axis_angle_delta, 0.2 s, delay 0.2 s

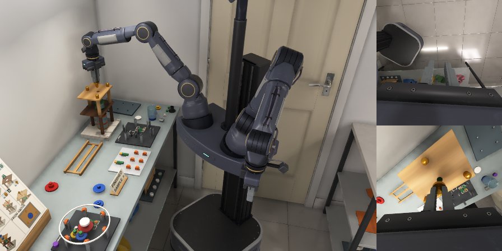R 347 -663 340, 0 -1 -100, -99 -15 0, 11. L 321 440 326, 0 0 -100, 86 50 0, 22. Base. Camera 1022 936 1165, -53 -64 -56, -77 63 2

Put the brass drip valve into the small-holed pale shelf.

right position: -0.1 0.0 -1.0; gripper: 0.0
left position: 0.0 0.0 0.0
base: 0.0 0.0 0.0
